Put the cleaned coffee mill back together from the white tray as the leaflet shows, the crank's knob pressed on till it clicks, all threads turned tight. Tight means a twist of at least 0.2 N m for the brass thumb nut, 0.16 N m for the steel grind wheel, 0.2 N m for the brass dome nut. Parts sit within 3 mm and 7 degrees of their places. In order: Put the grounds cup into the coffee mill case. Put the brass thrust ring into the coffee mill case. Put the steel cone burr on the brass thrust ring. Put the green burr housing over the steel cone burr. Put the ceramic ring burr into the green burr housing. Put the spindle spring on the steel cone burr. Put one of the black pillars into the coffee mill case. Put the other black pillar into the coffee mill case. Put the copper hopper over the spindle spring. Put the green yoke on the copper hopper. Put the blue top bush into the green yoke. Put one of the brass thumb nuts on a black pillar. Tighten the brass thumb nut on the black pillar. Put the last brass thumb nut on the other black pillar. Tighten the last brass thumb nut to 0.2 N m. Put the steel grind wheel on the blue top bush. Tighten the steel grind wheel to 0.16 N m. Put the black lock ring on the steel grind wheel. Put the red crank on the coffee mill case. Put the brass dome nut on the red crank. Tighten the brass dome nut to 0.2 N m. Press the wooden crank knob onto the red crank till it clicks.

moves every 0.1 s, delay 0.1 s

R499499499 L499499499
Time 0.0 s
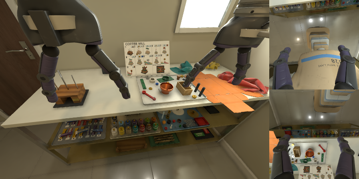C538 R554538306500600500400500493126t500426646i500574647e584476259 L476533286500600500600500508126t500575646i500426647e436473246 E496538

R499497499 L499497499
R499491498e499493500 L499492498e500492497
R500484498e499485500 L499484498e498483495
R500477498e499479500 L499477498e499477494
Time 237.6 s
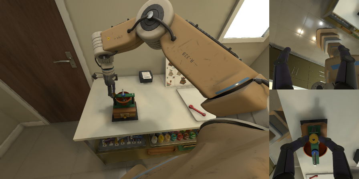C542 R468601352500600500502500600021t500480646i500518646e515512323 L396539245500600500581500559126t500575646i500426647e413474190 E464542

R502498499500508500500t500521491i500474487
R502498500500522500500i500473487e499509504
R502498500500538500500
R502498500500550500500
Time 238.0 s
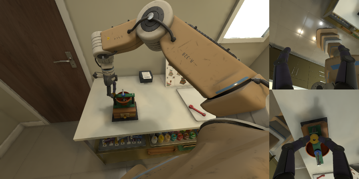C542 R467602352500600500522500598019t500482646i500517646e515513324 L396539245500600500581500559126t500575646i500426647e413474190 E464542

R502498499501556500500
R502498499501559500500
R502498499500559500500
R502498499500558500500
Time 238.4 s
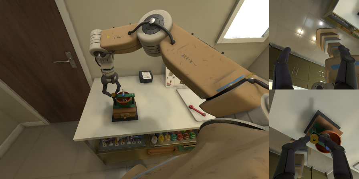C542 R468602353500600500586500551019t500482646i500518646e515517326 L396539245500600500581500559126t500575646i500426647e413474190 E464542

R501498498500558500500e495508499
R501498498500558500500e496503498
R501498498500558500500e497502498
R501498498500558500500e496500497
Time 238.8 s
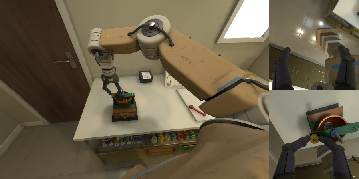C542 R468602353500600500596500471019t500483645i500518646e515520326 L396539245500600500581500559126t500575646i500426647e413474190 E464542

R500498498500558500500
R500498498500559500500e496500497
R500498498500559500500
R500498498500558500500e497501498
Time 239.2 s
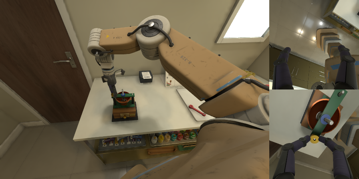C542 R468602353501600500542500409019t500483645i500518646e514520326 L396539245500600500581500559126t500575646i500426647e413474190 E464542

R499498498500559500500e497502498
R499498499501559500500e498500498
R499498499501558500500e497501498
R499498499500558500500e497502498
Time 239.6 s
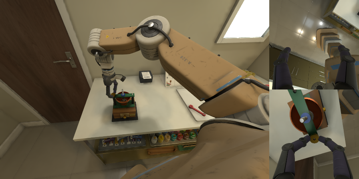C542 R468602353501600500459500409018t500483645i500518646e514520326 L396539245500600500581500559126t500575646i500426647e412474190 E464542

R499498499500558501500e496501498
R499498500501558500500e498500498
R500498500501559500500e498499498
R500498500500559501500
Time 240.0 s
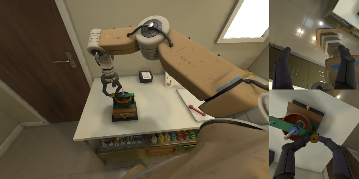C542 R468602353501600500405501469018t500483645i500518646e514520326 L395539245500600500581500559126t500575646i500426647e412474191 E464542

R500498500500558501500e499502500
R500498500500559500500e498500498
R500498500501558500500e497500498
R500498500501559500500e498501499
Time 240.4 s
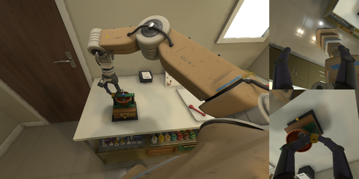C542 R468602352500600499414501551018t500482646i500517646e514520326 L396539245500600500581500559126t500575646i500426647e413474191 E464542

R500498500501558500500
R501498500500559501500
R501498500500546501500
R501499500500523500500
